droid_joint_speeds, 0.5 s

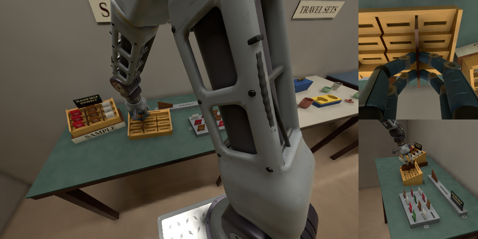R joints -28 26 112 -24 27 -36, 828 232 109, 35 -2 -94, 10 99 1, 0, tips 18 -8 146, 18 7 146, -18 7 146, -18 -7 146. Torso joints 370. Camera 306 168 527, 71 -20 -68, -27 -96 0

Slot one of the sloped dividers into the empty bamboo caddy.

[0.00, 0.04, 0.03, -0.09, -0.06, 0.10, 1.00, 0.000, 0.000, 0.000, 0.000, 0.000, 0.000, 0.000, 0.000, 0.000, 0.000, 0.000, 0.000, 0.000]
